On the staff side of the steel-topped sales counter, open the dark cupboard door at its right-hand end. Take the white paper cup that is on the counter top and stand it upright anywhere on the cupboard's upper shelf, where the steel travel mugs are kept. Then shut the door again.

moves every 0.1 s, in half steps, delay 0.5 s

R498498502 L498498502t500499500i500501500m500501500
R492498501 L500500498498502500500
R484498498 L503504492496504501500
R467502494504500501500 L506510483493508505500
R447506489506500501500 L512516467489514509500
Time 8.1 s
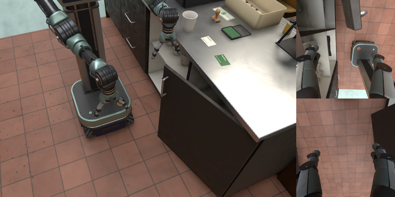C550 R462739424500600500592500539126t500425646i512574647m488574647e412673486 L529730520500600500408500461126t500575645i512426647m488426647e517699594

R427510488506502503500 L517518448487520510500
R413510490506502503500 L516514427488528515500
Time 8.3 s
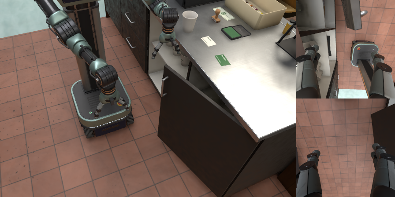C550 R461739424500600500592500539126t500425646i512574647m488574647e412673486 L529730519500600499408499462126t500574646i512427647m488427647e517699594

R406508492506500503500 L513510415490532517500
R406510495505500505500 L508504412492532515500
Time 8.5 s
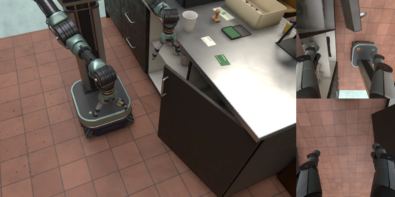C550 R459739423500600501592500539126t500425646i512574647m488574647e411675486 L530731518498600497407497464126t500574645i512427647m488427647e518699593

R411508500 L503502418492528513500
R423506502504502503500 L495498431492524511500
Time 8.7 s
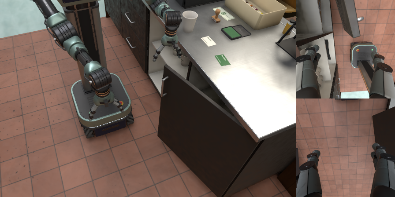C550 R449741422498600504592500539126t500425646i512574647m488574647e407678486 L532734510492599492404490474126t500574645i512427647m488427647e518699591

R443502502 L484496439493520509500
R461500503502500502500 L472494438495518507500
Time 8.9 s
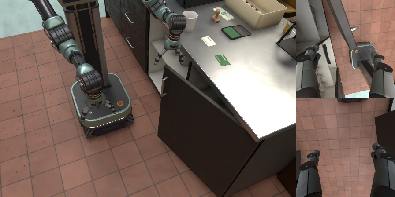C550 R439742420497600506592500539126t500425646i512574647m488574647e402683486 L534735501484598490403483486126t500574645i512427647m488427647e517700581

R480500501 L461494428495518507500
L451492413491522509500
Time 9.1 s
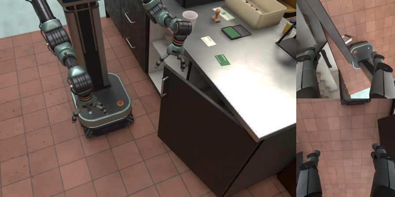C550 R432743420496600507592501538126t500425646i512574647m488574647e397687487 L534735494479597490403479494126t500574645i512427647m488427647e515700570

L450494407491526507500i500504502
L450494407489528505500
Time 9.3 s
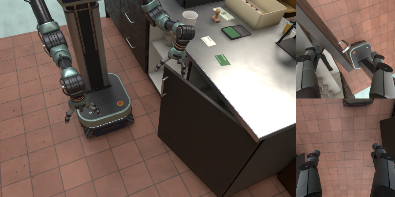C550 R426743420496600508593501538126t500425646i512574647m488574647e393690488 L533735487475596489403475502126t500574645i512427646m488427647e514699563

L452498409488528500500i500502501
L453502411487528494500
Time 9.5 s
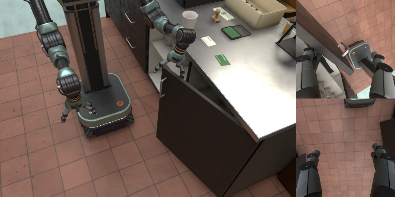C550 R423743421495600508592501538126t500425646i512574647m488574647e392690488 L529735480471595490404472508126t500574645i512424646m488427647e511698555

L457508416485528488500
L462512424484524482500i500499499
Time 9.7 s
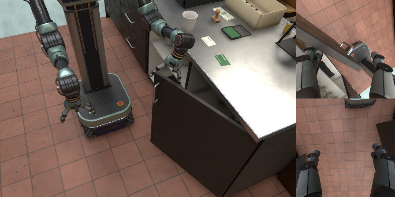C550 R423744420495600508592501538126t500425646i512574647m488574647e392690487 L523734467466594490407469521126t500574645i512427647m488427647e507695545

L465514429483522480500
L466514435483520480500
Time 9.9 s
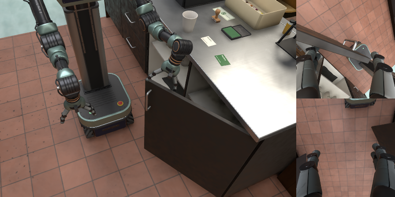C550 R423744420495600508592501538126t500425646i512574647m488574647e392690487 L519734459465593490409469529126t500574645i512428647m488427647e504690536

L469514443485518480500i500499500
L471512448484516482500
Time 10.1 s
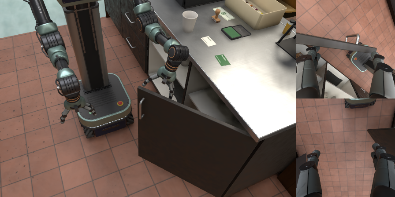C550 R423744420495600508592501538126t500425646i512574647m488574647e392690488 L514736450468594489412475540126t500574645i512428647m488427647e500686529

L472508452484516484500
L471506458486514484500
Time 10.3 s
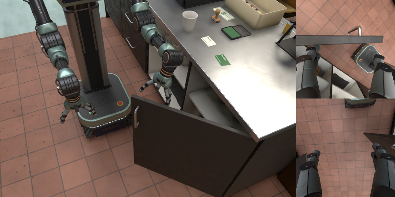C550 R423744420495600508592501538126t500425646i512574647m488574647e392690488 L511737441474595486414484549126t500574645i512428647m488427647e496682524

L475506464488512484500
L476508469488514484500
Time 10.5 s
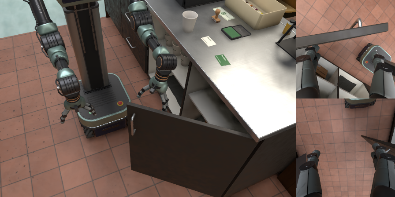C550 R423744420495600508592501538126t500425646i512574647m488574647e392690488 L507740433481596481418495557126t500574645i512427646m488427647e493679521

L479508473490514485500
L483508480490512485500
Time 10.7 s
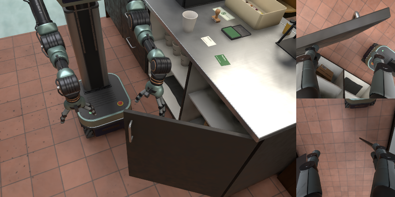C550 R423744420495600508592501538126t500425646i512574647m488574647e392690488 L505741429484596478421501561126t500574645i512427647m488427647e490677518

L488506486492510487500
L493504495495508491500
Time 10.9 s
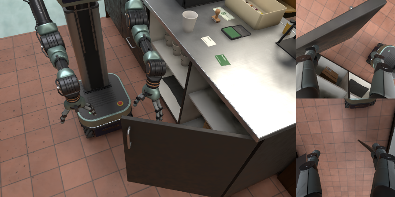C550 R423744420495600508592501538126t500425646i512574647m488574647e392690488 L502742424489596474424508564126t500574645i512427647m488427647e488675516

L496498499497504496500
L497498504
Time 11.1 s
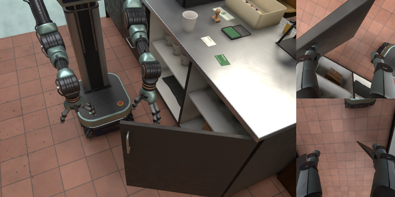C550 R423744420495600508592501538126t500425646i512574647m488574647e392690488 L499743420494595471429516569126t500574645i512427647m488427647e486673515

hold
hold
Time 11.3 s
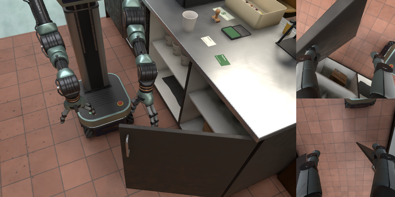C550 R423744420495600508592501538126t500425646i512574647m488574647e392690488 L498744419497595469433521571126t500574645i512427647m488427647e485672514

hold
hold
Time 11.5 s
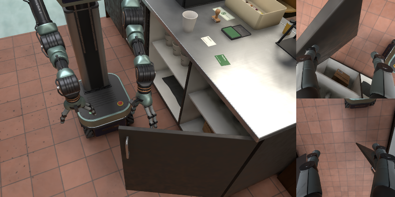C550 R423744420495600508592501538126t500425646i512574647m488574647e392690488 L498744418498595468433523571126t500574645i512427647m488427647e484672514

R499496504
hold
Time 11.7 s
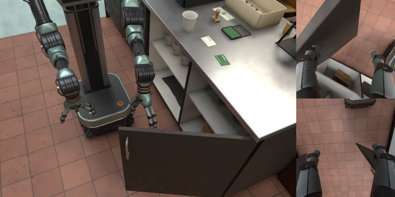C550 R423744420495600508592501538126t500425646i512574647m488574647e392690488 L498744418498595468433523571126t500574645i512427647m488427647e484672514

R499496504
hold
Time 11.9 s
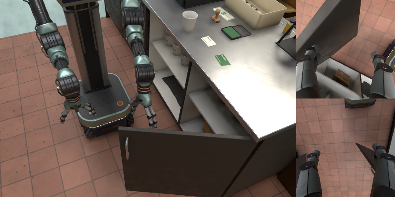C550 R423744420495600508592501538126t500425646i512574647m488574647e392690488 L498744418498595468433523571126t500574645i512427647m488427647e484672514

hold
hold
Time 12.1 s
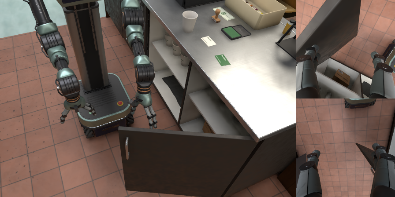C550 R423744420495600508592501538126t500425646i512574647m488574647e392690488 L498744418498595468433523571126t500574645i512427647m488427647e484672514

R497492504 L499492504e503488496
R497478504e501476496 L499478504e503474496
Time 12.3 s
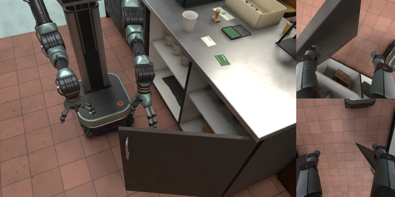C550 R423743420495600508592501538126t500425646i512574647m488574647e392690488 L498744418498595468433523571126t500574645i512427647m488427647e484672514

R500462502e503460496 L499460504e503458496
R500450502e503452494 L499448506e500456498
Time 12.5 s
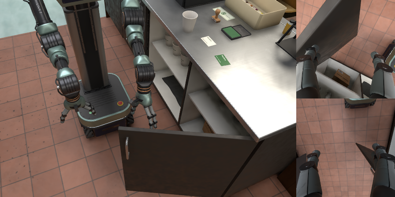C550 R423743420495600508592501538126t500425646i512574647m488574647e392690488 L498744418498595468433523571126t500574645i512427647m488427647e484672514

R499450504e503454496 L499448506e500458500
R500454502e503454496 L499454506e500456498
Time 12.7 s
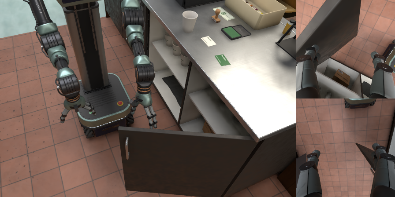C550 R423743421495600508592501538126t500425646i512574647m488574647e392690488 L498744418498595468433523571126t500574645i512427647m488427647e484672514

R500468502e501456496 L499468504e505448495
Re501472496 Le505462493
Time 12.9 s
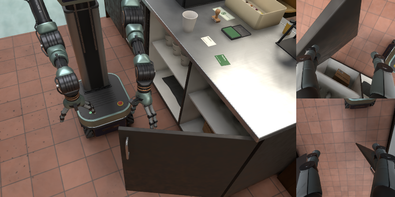C550 R423739420495600508592501538126t500425646i512574647m488574647e392687488 L498740418498595467433523571126t500574645i512427647m488427647e484669514

L499494504
hold
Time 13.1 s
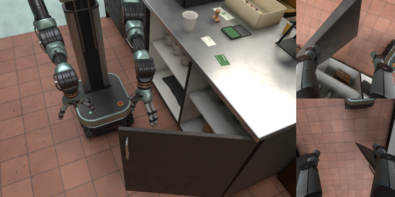C550 R423734421495600508592501538126t500425646i512574647m488574647e392682488 L498734418498595467433523571126t500574645i512427647m488427647e484665514

hold
hold
